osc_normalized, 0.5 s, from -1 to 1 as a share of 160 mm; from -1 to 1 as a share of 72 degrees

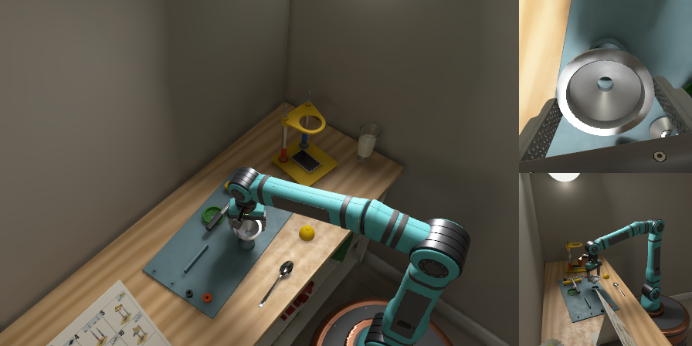R 533 292 106, 0 0 -100, 56 83 0, 93. Base. Camera -181 640 1347, 56 -31 -77, -49 -87 0

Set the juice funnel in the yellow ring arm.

[0.369, -0.585, 0.468, -0.028, 0.020, -0.163, -0.45, 0.000, 0.000, 0.000]
